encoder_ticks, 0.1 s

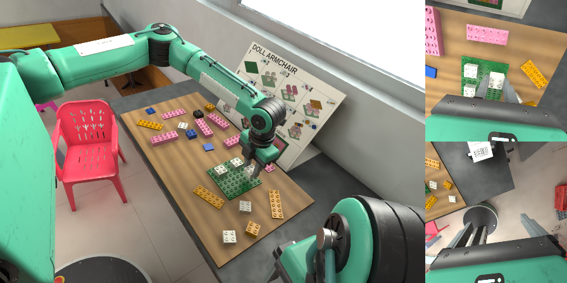R joints 114 69 -91 122 -71 103 -125, 443 -334 268, 0 0 -100, 0 -100 0, 110. L joints 92 19 -100 85 92 -82 75, 633 43 68, 1 1 -100, 18 -98 -1, 31. Torso joints 610. Base. Camera 288 -346 642, 34 64 -69, 92 -39 8
3346,2834,1014,3437,1240,3225,628,110,3100,2269,913,3013,3099,1120,2906,31,610,0,0,2048

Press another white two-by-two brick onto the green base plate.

3346,2834,1013,3436,1240,3225,627,110,3100,2270,913,3013,3100,1120,2907,0,610,0,0,2048
